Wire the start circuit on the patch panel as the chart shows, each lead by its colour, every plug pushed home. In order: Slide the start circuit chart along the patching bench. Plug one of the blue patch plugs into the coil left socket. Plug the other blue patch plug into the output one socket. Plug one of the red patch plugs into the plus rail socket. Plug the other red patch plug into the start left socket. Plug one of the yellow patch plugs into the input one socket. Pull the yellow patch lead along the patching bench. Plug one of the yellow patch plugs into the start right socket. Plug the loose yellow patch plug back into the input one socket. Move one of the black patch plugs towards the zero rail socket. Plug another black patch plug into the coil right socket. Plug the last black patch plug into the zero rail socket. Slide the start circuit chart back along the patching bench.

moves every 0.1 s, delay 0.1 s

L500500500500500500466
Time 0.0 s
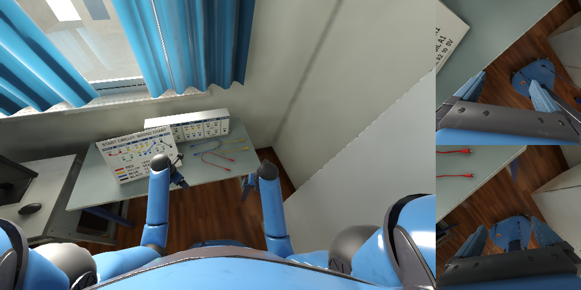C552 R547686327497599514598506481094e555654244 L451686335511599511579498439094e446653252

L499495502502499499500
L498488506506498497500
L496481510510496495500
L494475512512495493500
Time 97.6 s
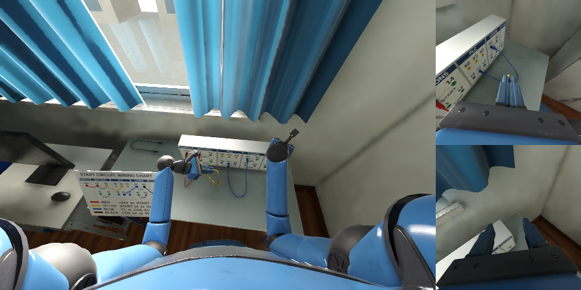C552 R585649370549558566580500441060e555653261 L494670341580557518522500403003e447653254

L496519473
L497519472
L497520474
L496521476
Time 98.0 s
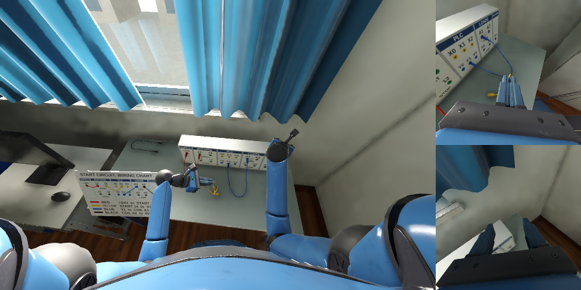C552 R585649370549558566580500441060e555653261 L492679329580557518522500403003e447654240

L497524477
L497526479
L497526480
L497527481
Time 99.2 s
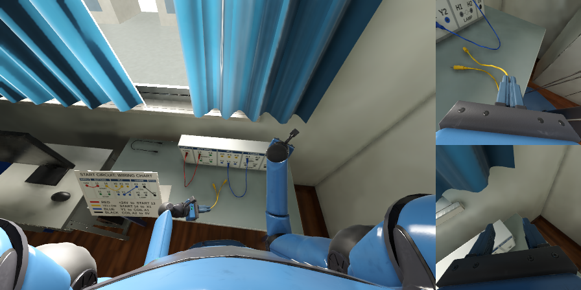C552 R585649370549558566580500441060e555653261 L490716308581556518522500402003e448652223

L499529497
L499524498
L500517498
L500510499
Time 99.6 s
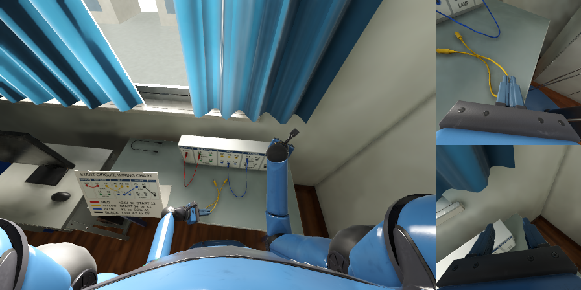C552 R585649370549558566580500441060e555653261 L489728307581556518522500402003e448653228

L500505499
hold
hold
hold
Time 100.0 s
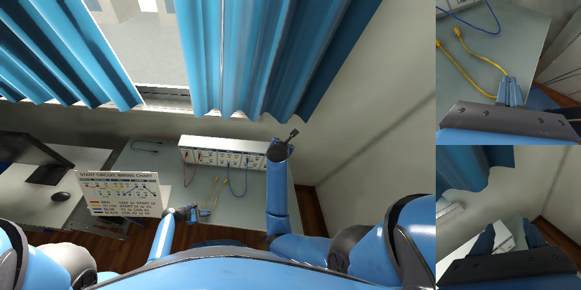C552 R585649370549558566580500441060e555653261 L489730307580557518522500402003e448653229

L497492500
L493483501
L490478501
L489475500
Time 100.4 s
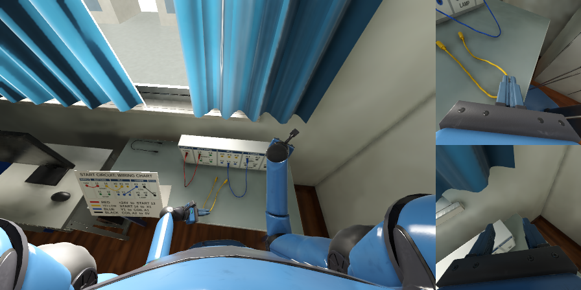C552 R585649370549558566580500441060e555653261 L487725307580557518522500402003e448652227

L488473500
L487472501
L486472502
L486474501
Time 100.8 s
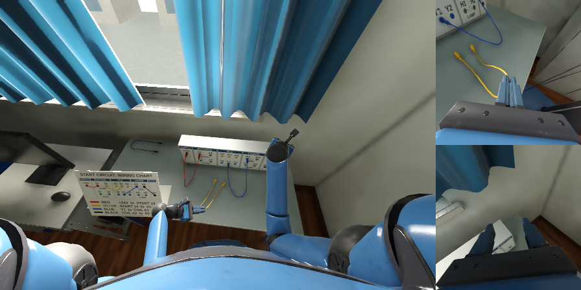C552 R585649370549558566580500441060e555653261 L481712307580557518522500403003e451651223

L488481501
L490490501
L492502501
L495513502
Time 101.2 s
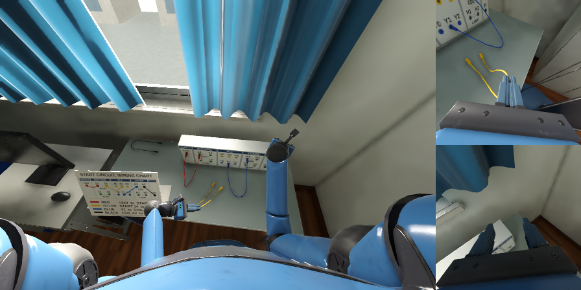C552 R585649370549558566580500441060e555653261 L476707307580557518522500403003e453651223

L499523501
L500528501
L500530501
L500530500
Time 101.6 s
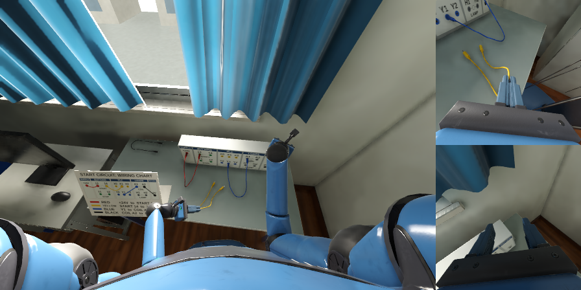C552 R585649370549558566580500441060e555653261 L476717308581556518522500402003e452652227

L501527500
L501522500
L500515500
L500510500
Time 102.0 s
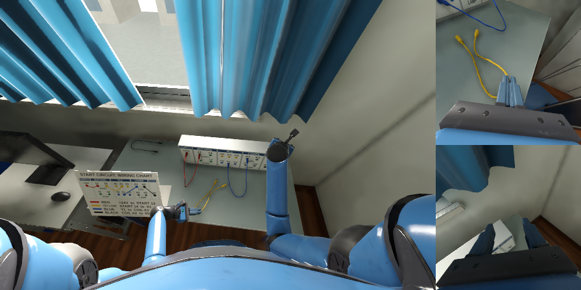C552 R585649370549558566580500441060e555653261 L476729308581556518522500402003e450653233

hold
hold
hold
hold
L500500500500500500527
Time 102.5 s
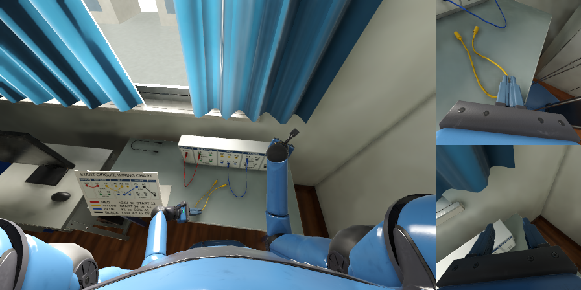C552 R585649370549558566580500441060e555653261 L476730308580557518522500402003e450653234

hold
hold
hold
hold
hold
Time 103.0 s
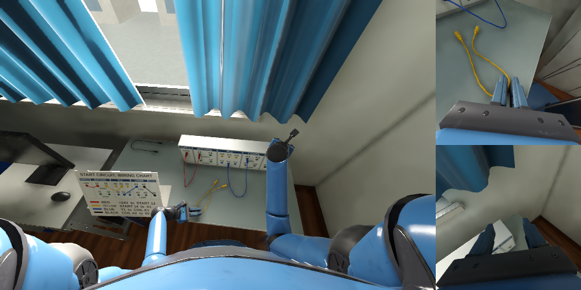C552 R585649370549558566580500441060e555653261 L476730308580557518522500402020e450653234

hold
hold
L497496499
L492489498
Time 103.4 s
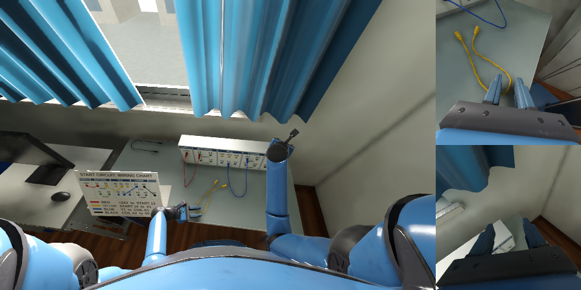C552 R585649370549558566580500441060e555653261 L476730308580557518522500402030e450653234

L488483498500500500531
L486479497
L488476499500498500500
L492474504500496500500
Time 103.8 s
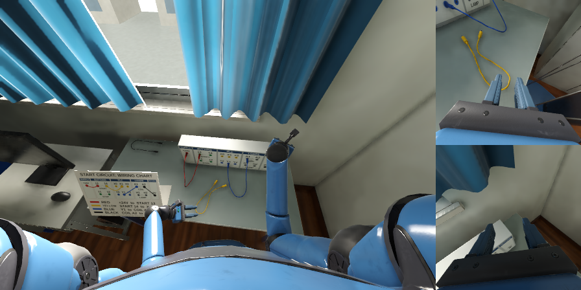C552 R585649370549558566580500441060e555653261 L470722307580557519523500403034e451653231

L499475511500493500500
L507476519500489501500
L514478524500486501500
L517482528500484500500
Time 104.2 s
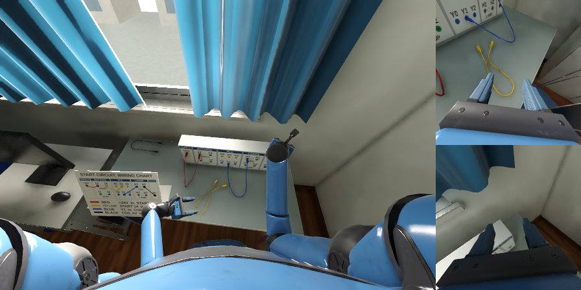C552 R585649370549558566580500441060e555653261 L471711313576558529535500406061e453652226

L518487530500482499500
L518492530500482500500
L518497530500482500500
L517501530500482500500
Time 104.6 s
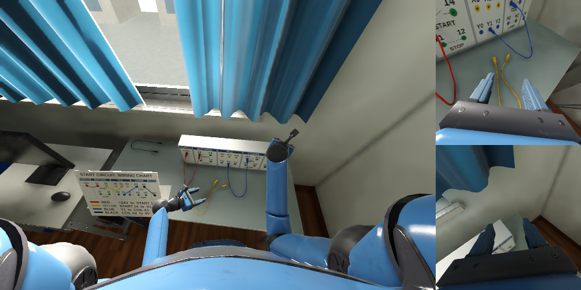C552 R585649370549558566580500441060e555653261 L479706326566559547558500419061e450651222

L516506529500482500500
L516510528501483500500
L516513525501485500500
L515516522501488500500
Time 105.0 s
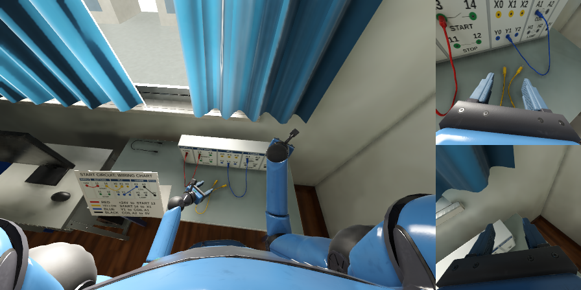C552 R585649370549558566580500441060e555653261 L486709339552558563577500436061e445652225

L513517519501491500500
L511517515501495500500
L507513510501498500500
L504509505500499500500
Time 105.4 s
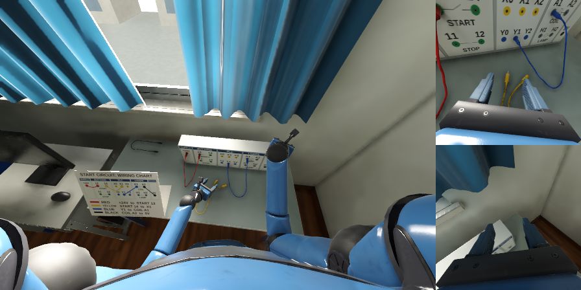C552 R585649370549558566580500441060e555653261 L492716346545557569584500445061e444653234

L502505502
L500502501
hold
hold
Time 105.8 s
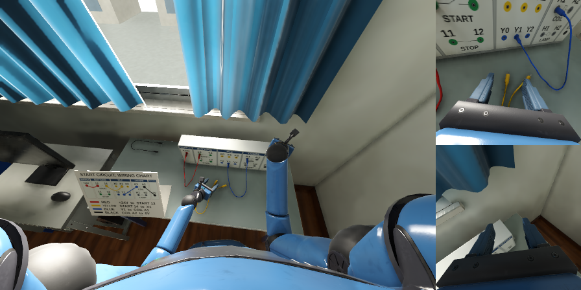C552 R585649370549558566580500441060e555653261 L493718347544557569584500446061e445653237

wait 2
L503505504500500500469
L506512508
L508516511500501500500
L509518513
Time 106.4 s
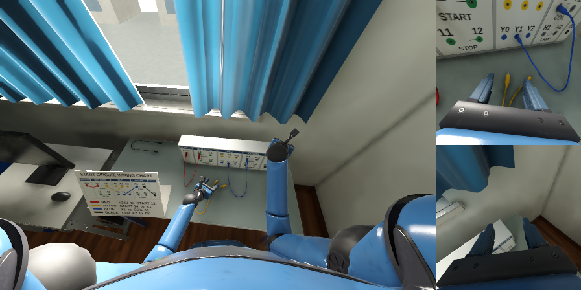C552 R585649370549558566580500441060e555653261 L494721349544557569584500446061e446654240

L508518512
L507515509
L504512505
L501509503
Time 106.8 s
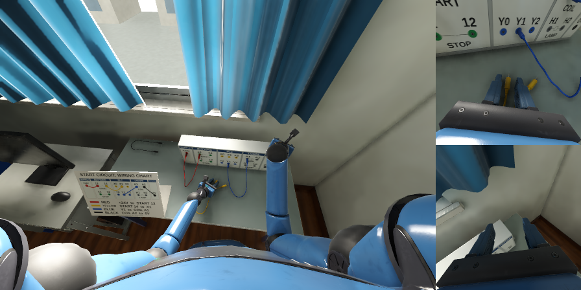C552 R585649370549558566580500441060e555653261 L497728354545557569584500445030e449653249

L501506502
L501504501
hold
hold
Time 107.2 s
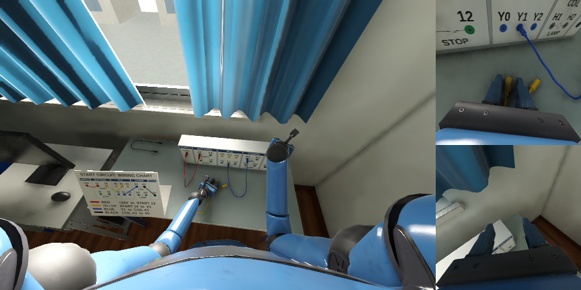C552 R585649370549558566580500441060e555653261 L498731356545557569584500445029e450653252

hold
L500502500499500501471
hold
L500502500500500500500
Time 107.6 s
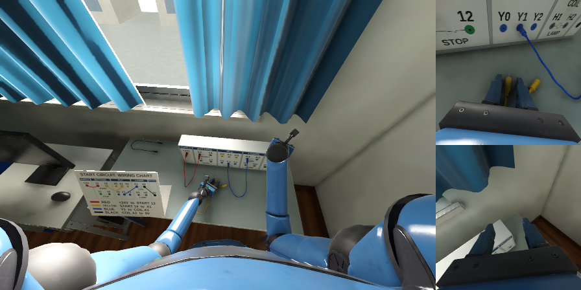C552 R585649370549558566580500441060e555653261 L498731356545557569584500445030e450653252

hold
hold
hold
hold
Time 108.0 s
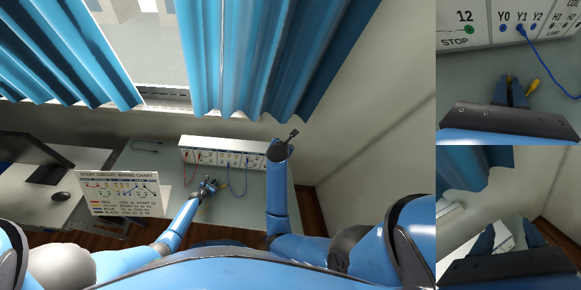C552 R585649370549558566580500441060e555653262 L498731356545557569584500445011e450653253

hold
hold
hold
L499495499
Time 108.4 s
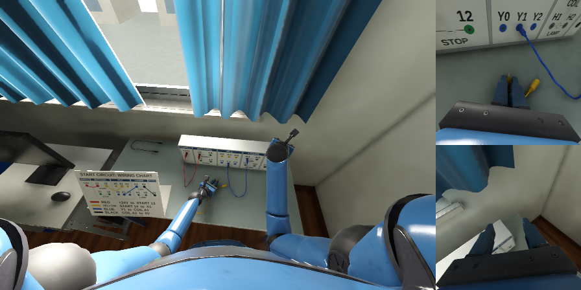C552 R585649370549558566580500441060e555653261 L498731356545557569584500445011e450653252

L498488497500500500500
L498481497503500499500
L498479498505499499500
L499481500508497499500
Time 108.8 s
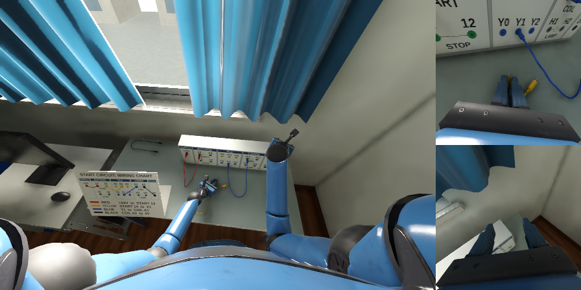C552 R585649370549558566580500441060e555653261 L497726354545556569584501445011e449653248

L500484503511495499500
L498487505512493500500
L496488508512492501500
L496489507509493502500
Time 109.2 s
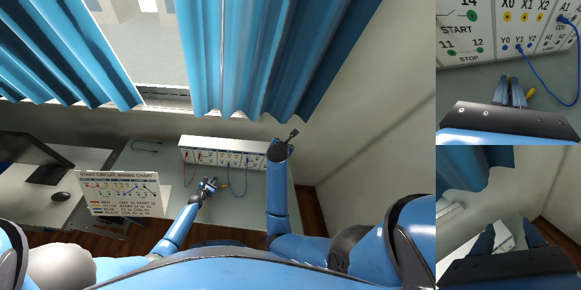C552 R585649370549558566580500441060e555653261 L497719356540545580587508452011e447654244

L497491505505494502500
Re500500499 L497495503502495503500e500500500
L497495503502495503500
L496493503502495503500
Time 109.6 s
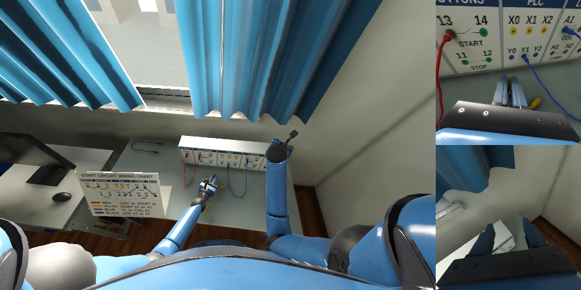C552 R585651370549558566580500441060e555653260 L495718358531538587591514461011e448654245

L495487507502492504500
L492485510502489505500
L491482512500487506500
L491482512497487506500
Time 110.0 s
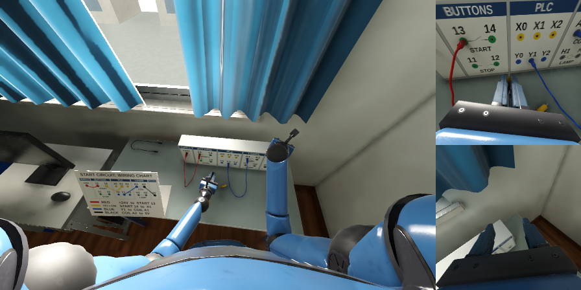C552 R585649370549558566580500441060e555653261 L493712361518537591594521473011e448654245

L491481512494488506500
L491481512491489504500
L495483513490492502500
L498486514490495501500
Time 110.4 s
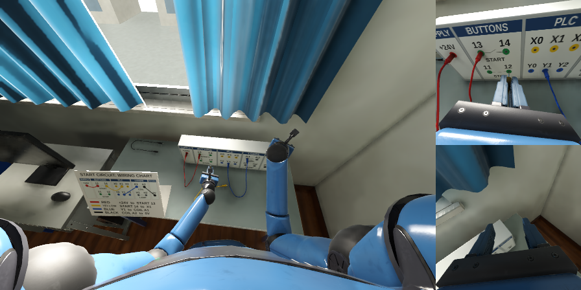C552 R585649370549558566580500441060e555653261 L488703366498545589596527488011e450653248

L499490515493498500500
L500494515496499500500
L500497512
L501498508499500500500
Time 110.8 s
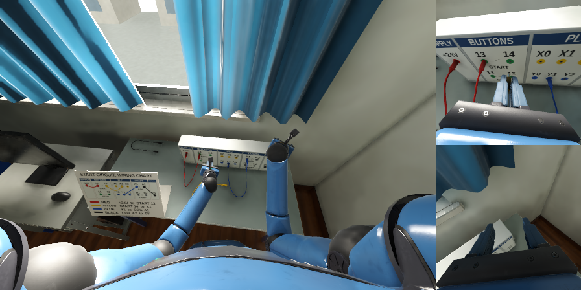C552 R585649370549558566580500441060e555653261 L488699373494555583596526490010e453653255

hold
L500500501
hold
hold
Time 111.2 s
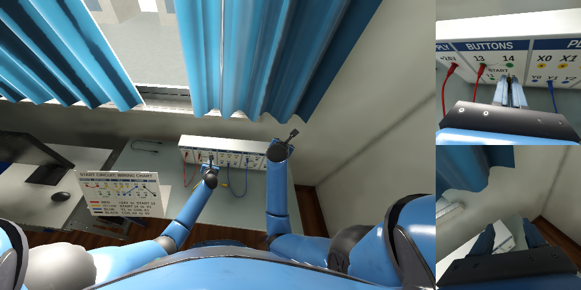C552 R585649370549558566580500441060e555653261 L488699375494556583596526489010e454652257

L500499500
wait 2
L500499506
L501498511499500500500
L501498511
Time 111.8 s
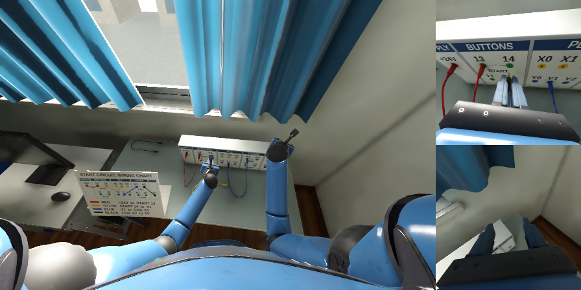C552 R585649370549558566580500441060e555653261 L488699376494555583596526489010e455652258

L501500509
L501500508
L501499506
L501500506
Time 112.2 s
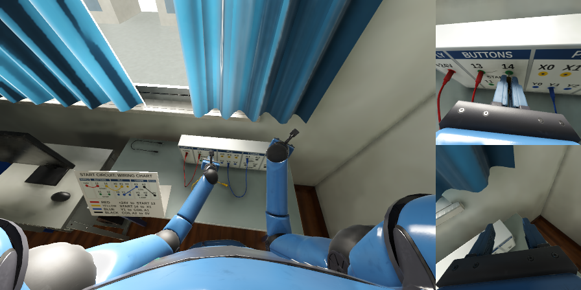C552 R585649370549558566580500441060e555653261 L488698380494556582596526489010e456651261

L501499508
L501499509
L501499510
L501499511
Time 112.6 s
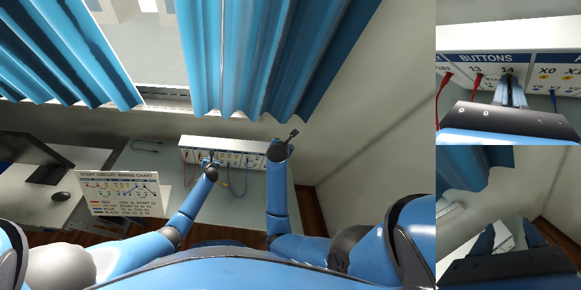C552 R585649370549558566580500441060e555653262 L489699383494557582596526489010e458650265

L501499512501500500500
L501499511
L501498507
L500498503
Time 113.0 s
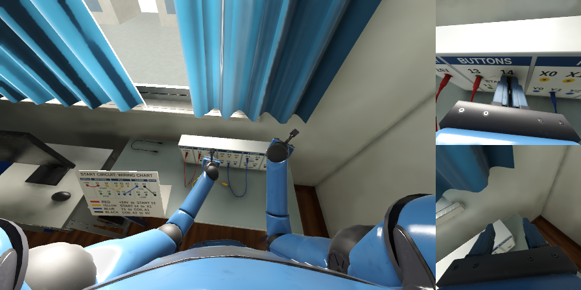C551 R585649371549558566580500441060e555653262 L489699385493557582596526489011e458650267

L500498499
L500498498
L500498498
hold
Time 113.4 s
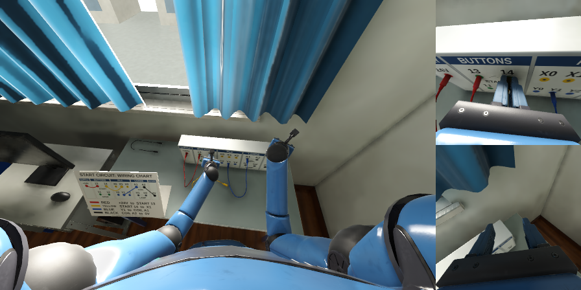C552 R585650370549558566580500441060e555653260 L489699383494557582596526489010e458650264

hold
L500498498500500500520
hold
hold
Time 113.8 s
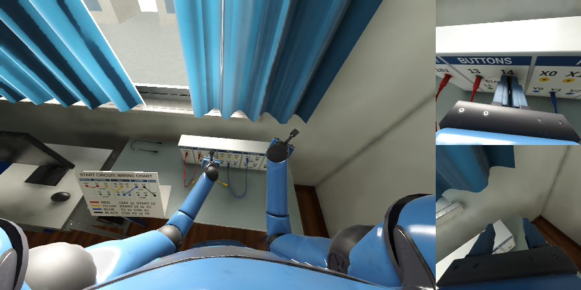C552 R585649370549558566580500441060e555653261 L489699383494557582596526489010e458650264

L500498498501500500500
hold
hold
R500498499 L500499498
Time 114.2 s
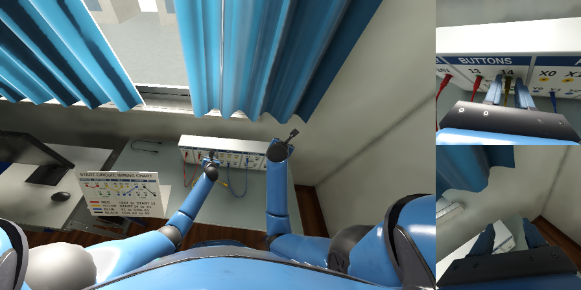C552 R585649370549558566580500441060e555653261 L489698383494556582596526489031e458650264

R499490499 L500496493
R497480497 L501492485500500500530
R496476495 L501488479501500500500
R496476494 L502484477502501500500
